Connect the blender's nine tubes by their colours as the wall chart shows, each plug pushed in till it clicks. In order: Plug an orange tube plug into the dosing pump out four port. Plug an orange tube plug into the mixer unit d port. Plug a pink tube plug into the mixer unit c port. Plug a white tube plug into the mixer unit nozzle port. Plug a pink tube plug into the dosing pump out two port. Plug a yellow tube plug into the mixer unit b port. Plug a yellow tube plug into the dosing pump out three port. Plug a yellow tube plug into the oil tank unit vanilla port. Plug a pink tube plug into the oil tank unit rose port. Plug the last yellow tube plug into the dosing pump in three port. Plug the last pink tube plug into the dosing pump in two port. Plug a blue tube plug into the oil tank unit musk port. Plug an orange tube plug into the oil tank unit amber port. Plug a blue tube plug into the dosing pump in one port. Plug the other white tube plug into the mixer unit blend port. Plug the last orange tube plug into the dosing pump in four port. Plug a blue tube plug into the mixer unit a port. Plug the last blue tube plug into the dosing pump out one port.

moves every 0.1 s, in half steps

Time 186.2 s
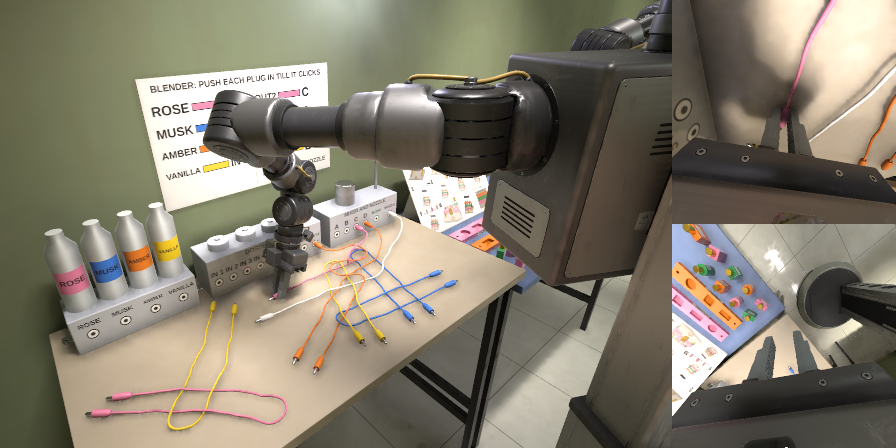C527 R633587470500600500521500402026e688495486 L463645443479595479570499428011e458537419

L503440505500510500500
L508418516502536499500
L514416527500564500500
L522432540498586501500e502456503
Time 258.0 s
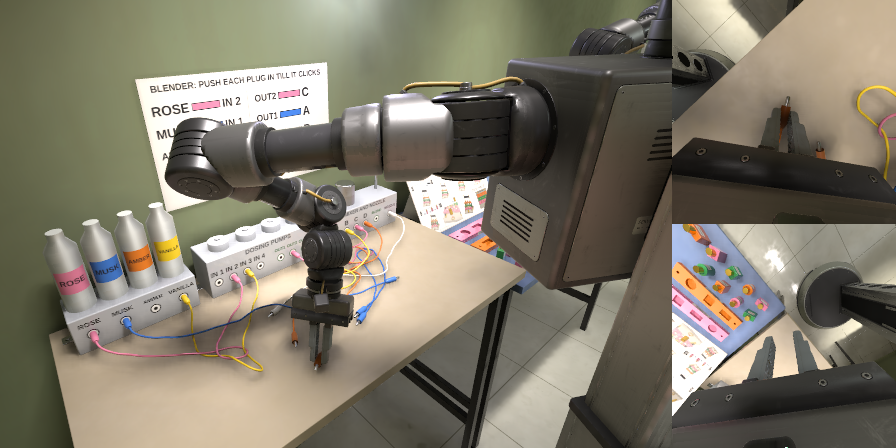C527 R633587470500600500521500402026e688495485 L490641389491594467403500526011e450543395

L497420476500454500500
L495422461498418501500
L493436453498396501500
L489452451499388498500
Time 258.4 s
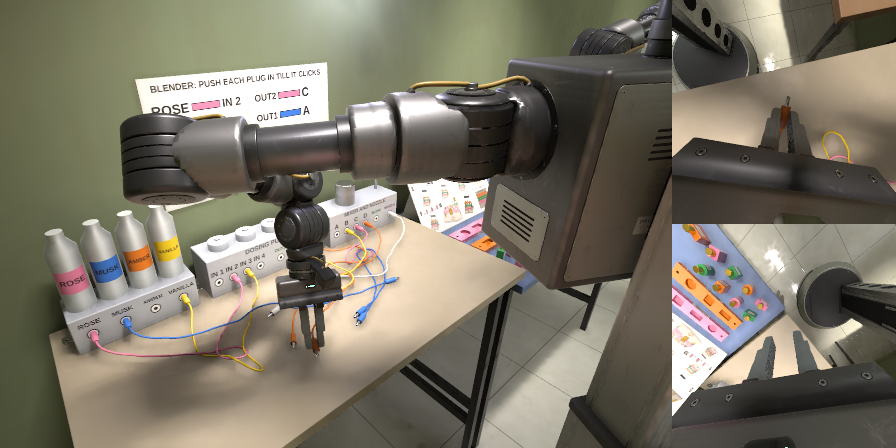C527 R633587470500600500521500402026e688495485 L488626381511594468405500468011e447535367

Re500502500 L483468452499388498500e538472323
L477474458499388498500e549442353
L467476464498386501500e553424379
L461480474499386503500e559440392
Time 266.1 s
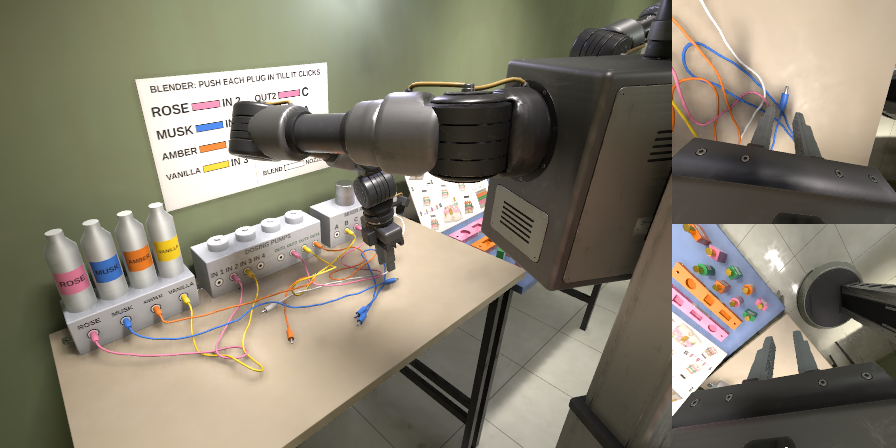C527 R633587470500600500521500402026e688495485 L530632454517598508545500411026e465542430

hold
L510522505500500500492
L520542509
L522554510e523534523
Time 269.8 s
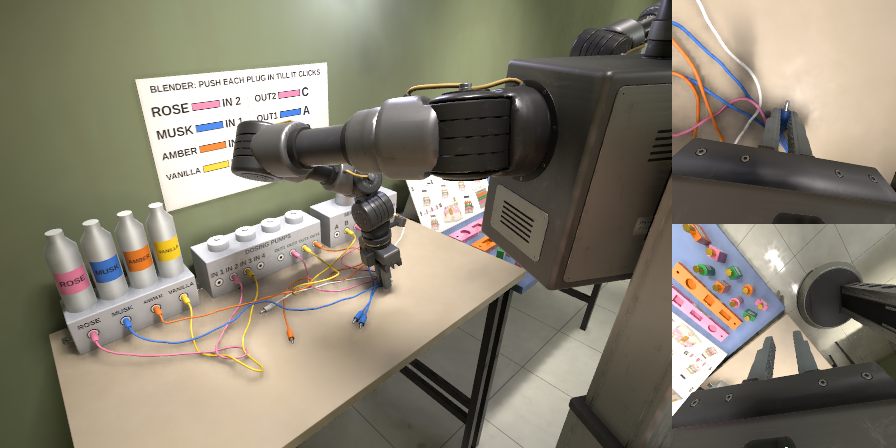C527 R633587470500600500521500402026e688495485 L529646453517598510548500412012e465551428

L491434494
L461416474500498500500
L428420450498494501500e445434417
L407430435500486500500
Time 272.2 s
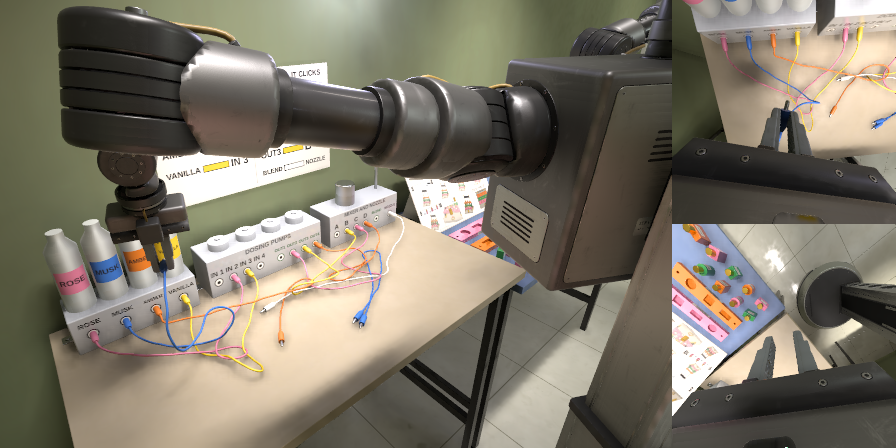C527 R633587470500600500521500402026e688495485 L425593396493598518592500539012e460510332

L532580611500466500500
L534580610500470500500
L532580607501474502500
L527584606501482502500
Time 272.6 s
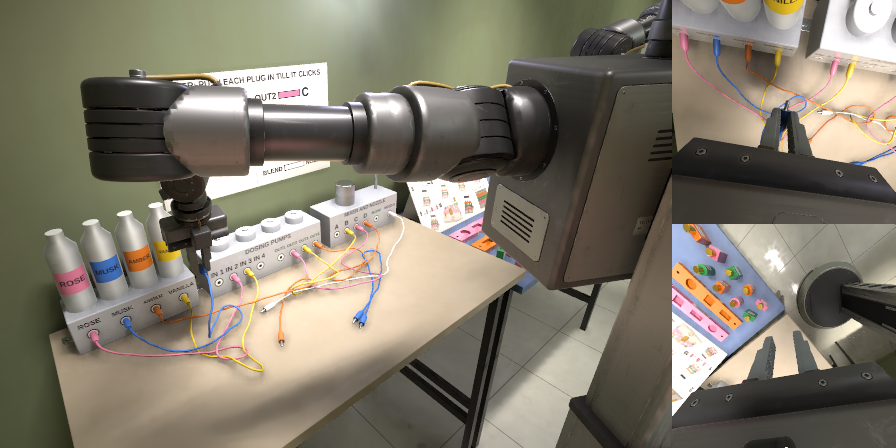C527 R633587470500600500521500402026e688495485 L432610419489598516581500558012e450523351

L522590601500488500500
L511594587
L499594568
L491580543
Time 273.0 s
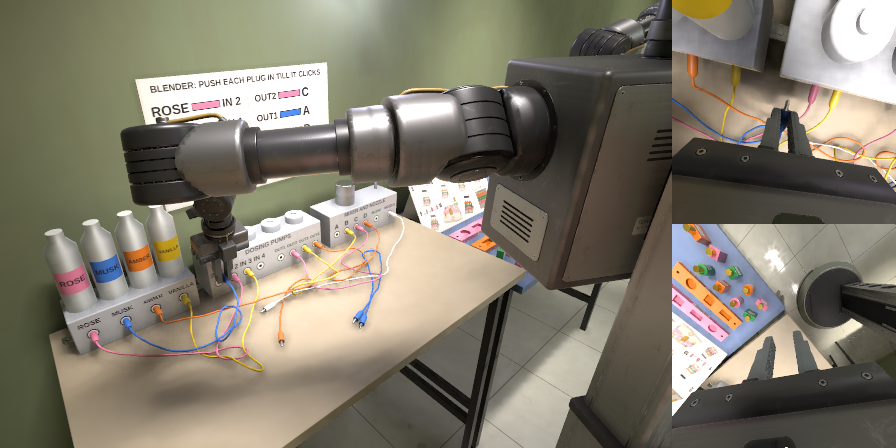C527 R633587470500600500521500402026e688495485 L434629437488598514578500563012e447538371

L487558522
L490530506
hold
L500498500501500502500
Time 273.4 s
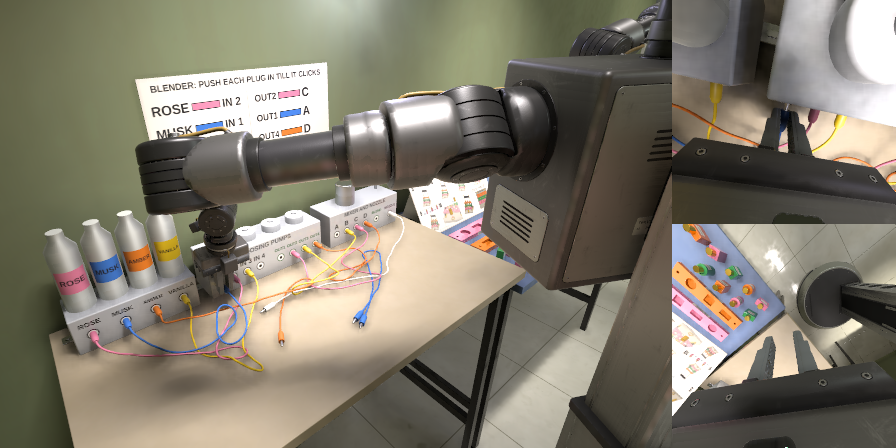C527 R633587470500600500521500402026e688495485 L432637440488598515578500563012e448543375

hold
hold
hold
hold
L498500501
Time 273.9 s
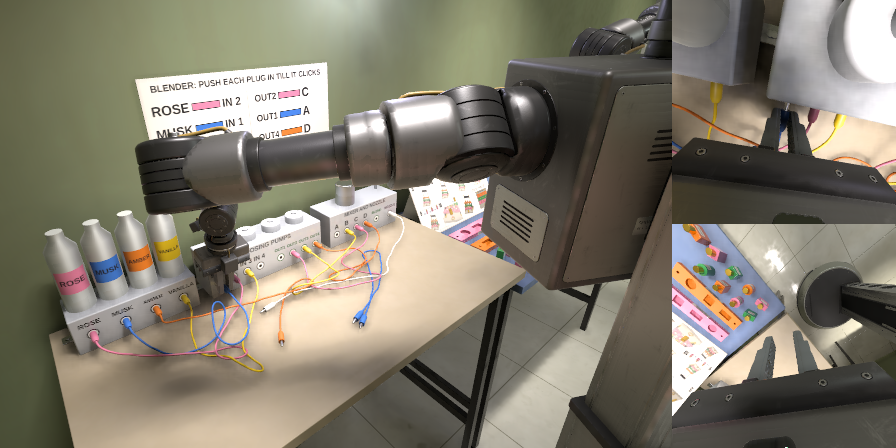C527 R633587470500600500521500402026e688495485 L432637440487598515578500563012e448543375

L495500503
L492500507
L492500510
L493500511
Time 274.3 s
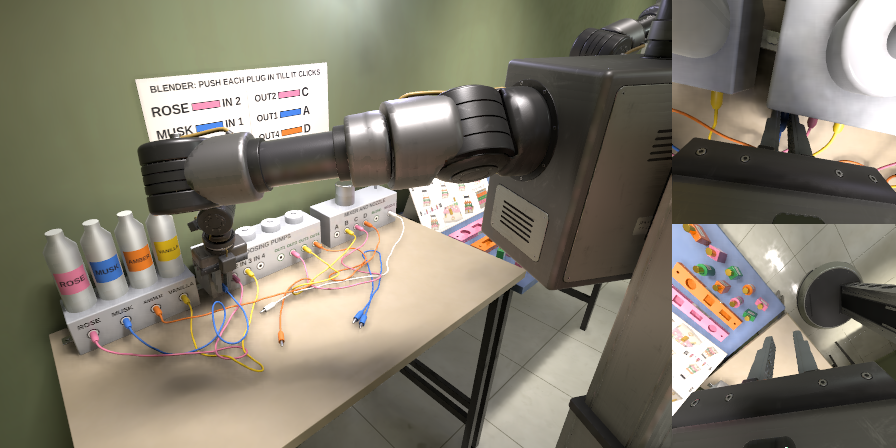C527 R633587470500600500521500402026e688495485 L431637442487598515578500563012e448543376

L495498510
L492498510
L490500511503500501500
L489500513
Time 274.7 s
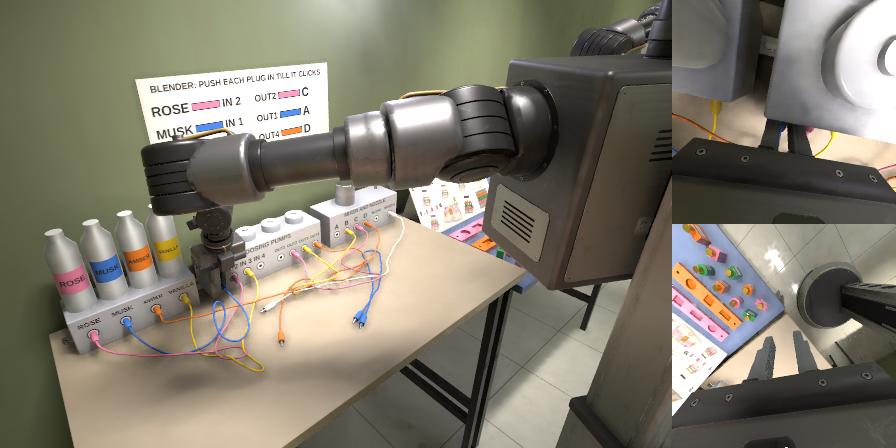C527 R633587470500600500521500402026e688495485 L430637443488598515578500562012e448544378

L489500513
L488500514
L485500518
L482500520
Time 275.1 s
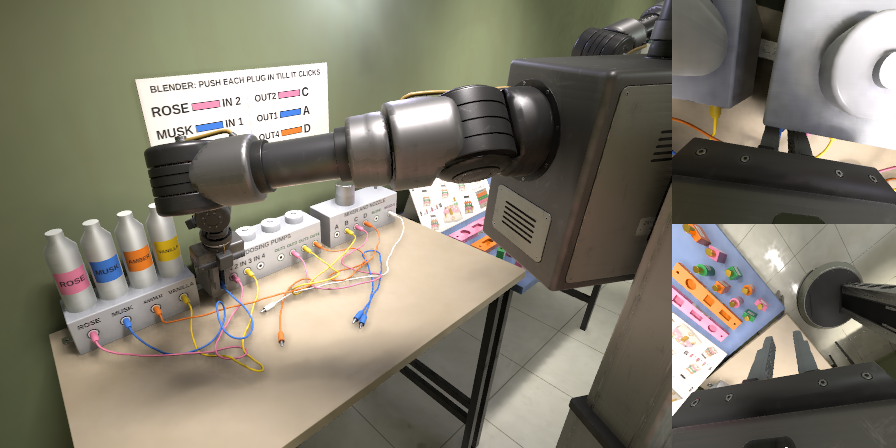C527 R634587469500600500521500402026e688495485 L429637444488598515578500562012e448545379

L484500519
hold
hold
hold
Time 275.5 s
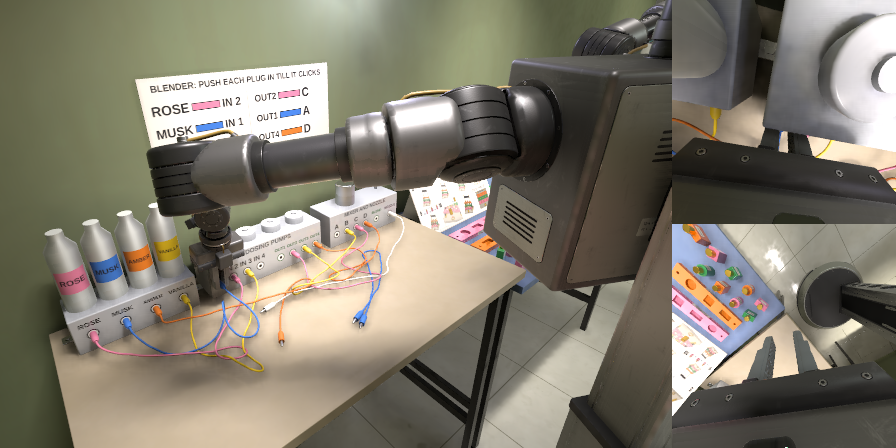C527 R634587469500600500521500402026e688495485 L429637444489598514578500562012e448546380

L491500508505500504514
L499500498
L501500497
L500494496
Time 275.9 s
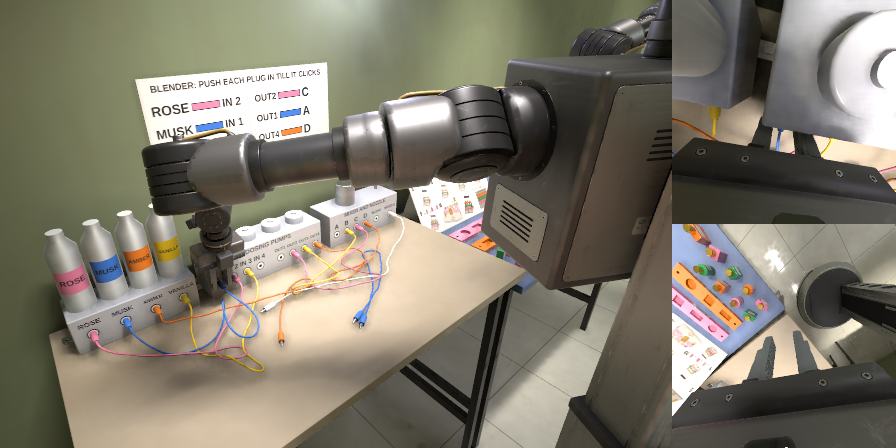C527 R633587470500600500521500402026e688495485 L429637444488598516578500562026e448545379

L507468496500502500500
L515436491497510499500
L537418480490538495500
L558420476482564490500
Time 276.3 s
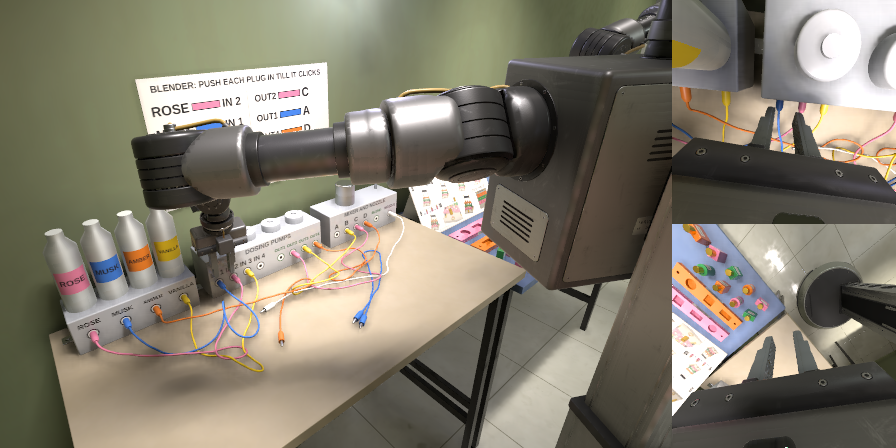C527 R633587470500600500521500402026e688495485 L434624441492599513588501548026e447540375

L560446480480568491500
L554478486482560494500
L548496487484554496500e499502526
L547500488482552497500e500490531
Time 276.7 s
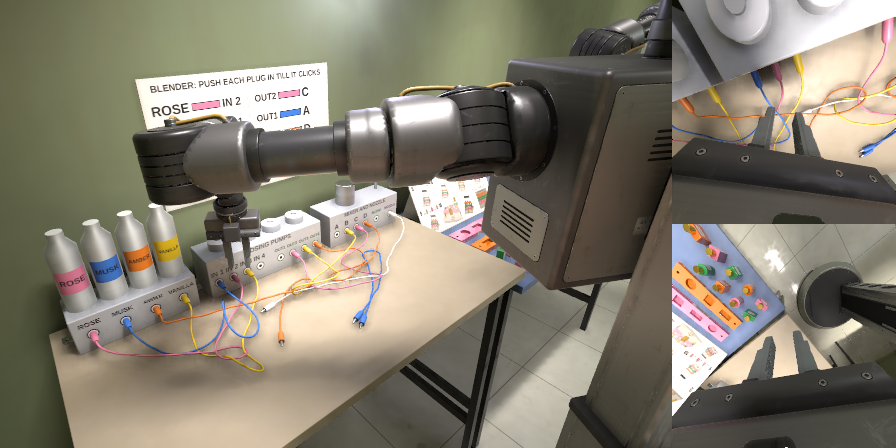C527 R633587470500600500521500402026e688495485 L444619438499600504599501511026e447539378

L551502488481556500500e499478538
Re499500498 L557506486480562502500e502472546
L558510484479568504500e502474553
Re502500499 L560524483477576509500e507476566
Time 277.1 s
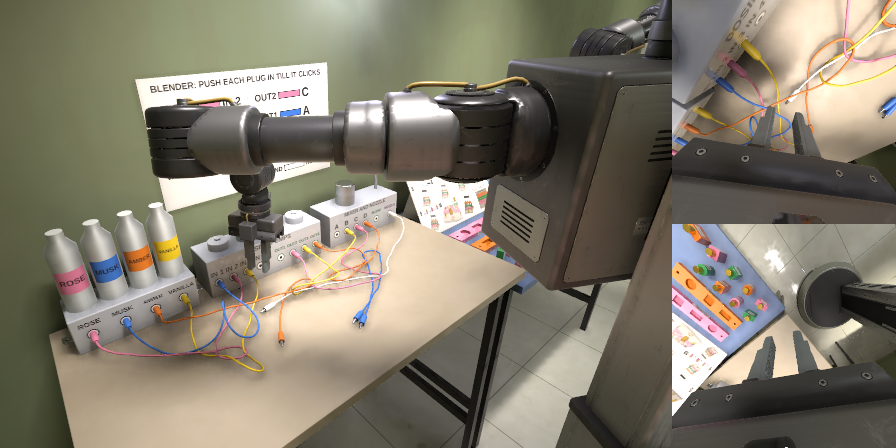C527 R633587470500600500521500402026e688495485 L457621435495599489592501461026e448534386

Re500500500 L559542481477582512500e514480581
L539552483483562510500e512490570
L518552487490532506500e510502543
L505536492
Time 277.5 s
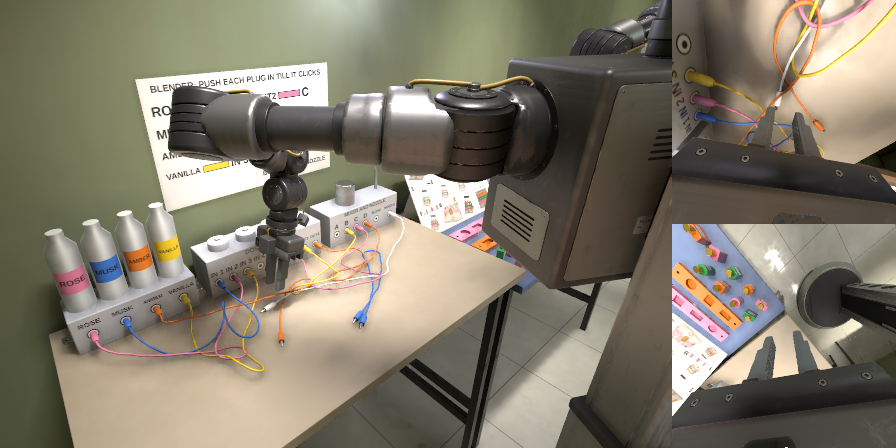C527 R633587470500600500521500402026e688495485 L464631432483597483572500430026e450532400

hold
hold
hold
hold
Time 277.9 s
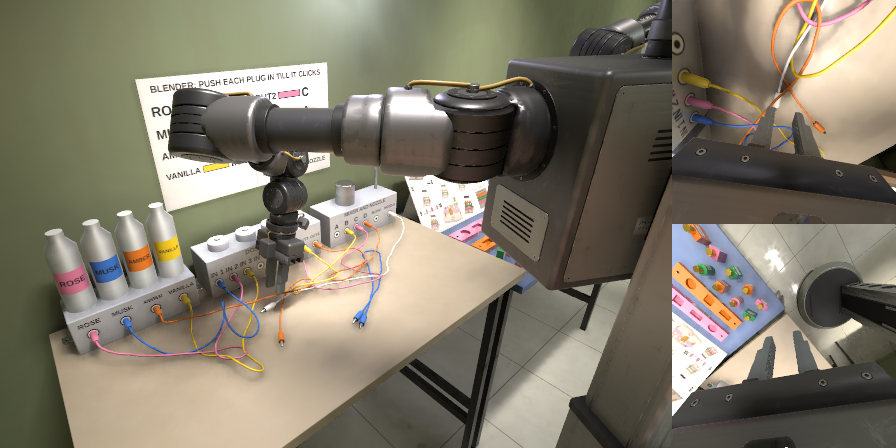C527 R633587470500600500521500402026e688495485 L464632432483597483572500431026e450532400

L500518496497498502492
L500536488494498506500
L497542488496498505500
L497536490
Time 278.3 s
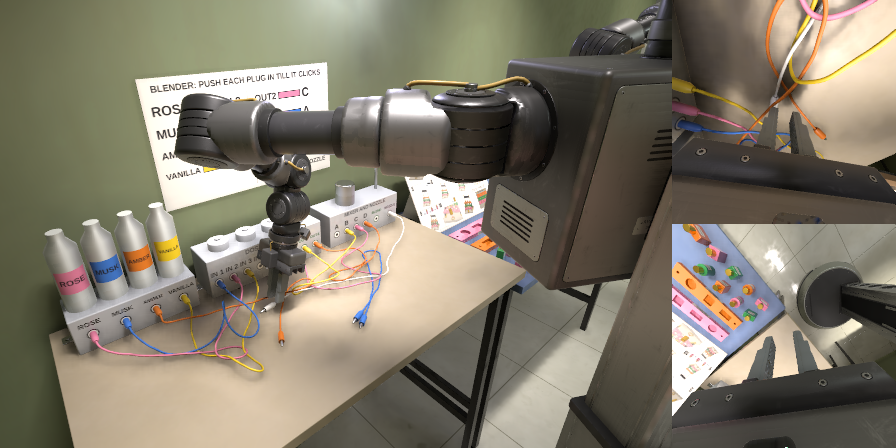C527 R633587470500600500521500402026e688495485 L463638431481596480573500431018e451535403

L494526494
L495518499500500500500
L492508507
L489502513
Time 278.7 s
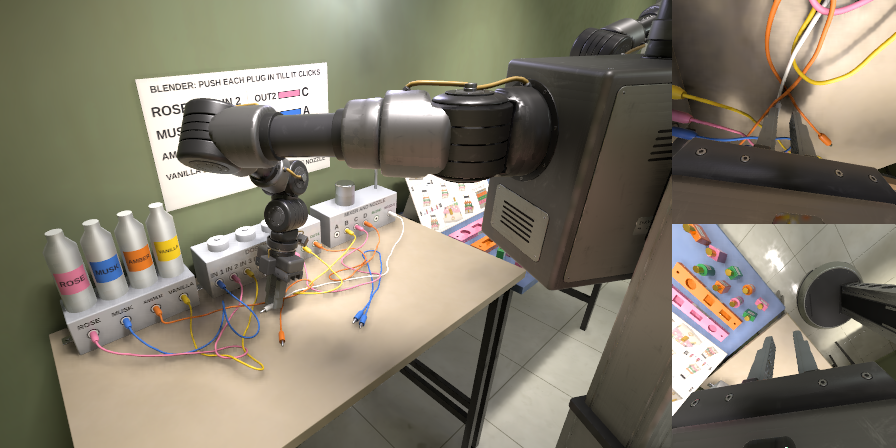C527 R633587470500600500521500402026e688495485 L462642431481596480573500432018e452537404

L489500516
L489502513
L494510506
L496516498
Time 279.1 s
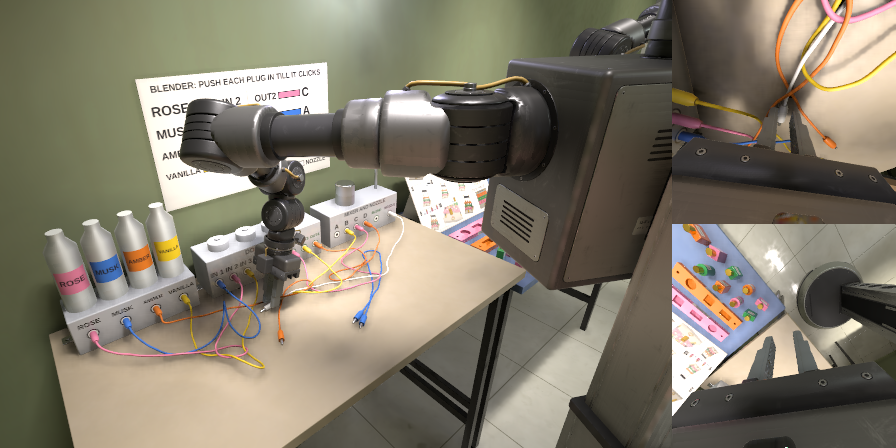C527 R633587470500600500521500402026e688495485 L460643433481596480573500432018e452538406

L497516495
L496512498
L497506499
hold
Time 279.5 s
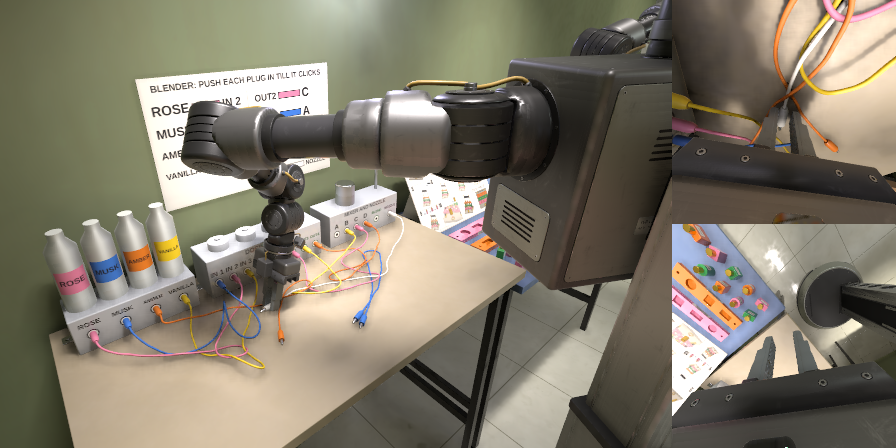C527 R634587470500600500521500402026e688495485 L460645432481596480573500432017e452539406

hold
hold
L499504498500500500483
hold
hold
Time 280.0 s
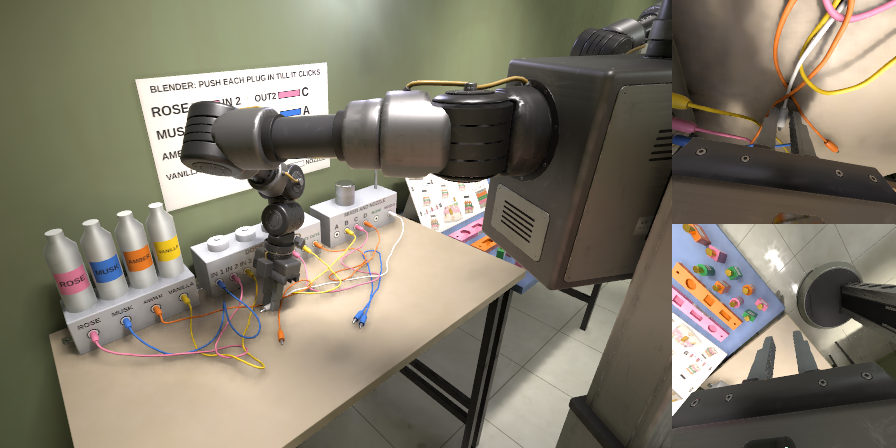C527 R633587470500600500521500402026e688495485 L460645432481596480573501431017e452539405

hold
hold
hold
hold
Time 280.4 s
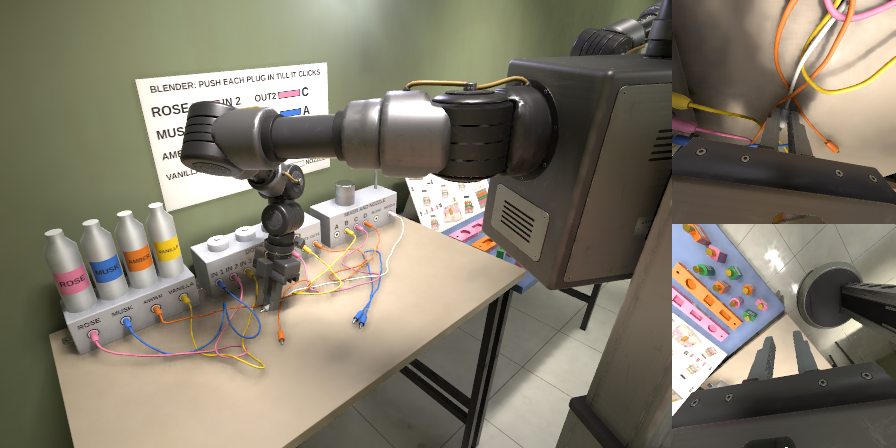C527 R633587470500600500521500402026e688495485 L460645432480596481573501431012e452539405

L499504498
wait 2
L508476493
L520448483e493470485
L552438459
